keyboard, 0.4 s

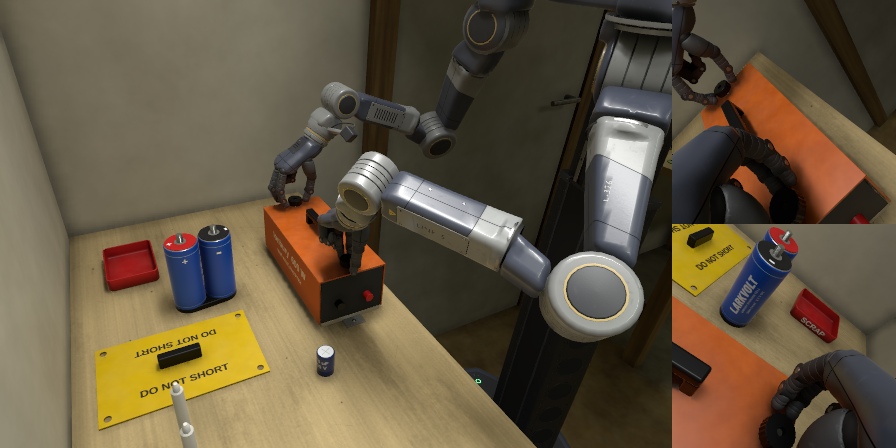R -80 483 915, 0 100 0, -90 0 -43, 35, tips 15 22 124, 24 72 125, 6 72 126, -10 40 65, -21 38 58. L 37 486 686, 0 100 -1, 27 -1 -96, 35, tips 15 -22 125, 24 -72 125, 7 -72 125, -10 -40 65, -22 -39 57. Base. Camera 611, 1 51 86, 100 -3 0

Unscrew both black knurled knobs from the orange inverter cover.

R> w1 e49 x1 ring 0 0 1 little 0 1 1 L> a1 e49 x1 ring 0 0 1 little 0 0 1
